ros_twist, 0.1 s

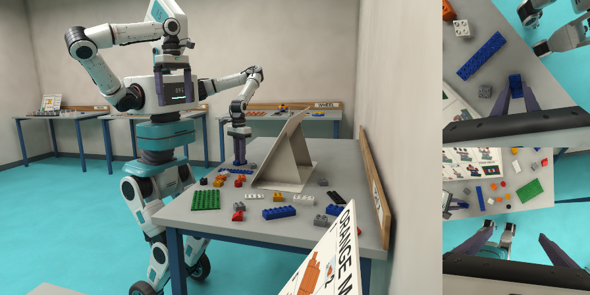R 320 -192 336, 0 0 -100, 0 -100 0, 128. L 351 172 21, 0 0 -100, -95 30 0, 31. Base. Camera 1154 -988 411, -60 77 -22, 79 61 -5

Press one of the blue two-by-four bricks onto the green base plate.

right_twist: {linear: {x: 0.000, y: 0.000, z: 0.000}, angular: {x: 0.00, y: 0.00, z: 0.00}}
right_gripper: {position: 0.128}
left_twist: {linear: {x: 0.000, y: 0.000, z: 0.000}, angular: {x: 0.00, y: 0.00, z: 0.00}}
left_gripper: {position: 0.000}
cmd_vel: {linear: {x: 0.000, y: 0.000}, angular: {z: 0.00}}
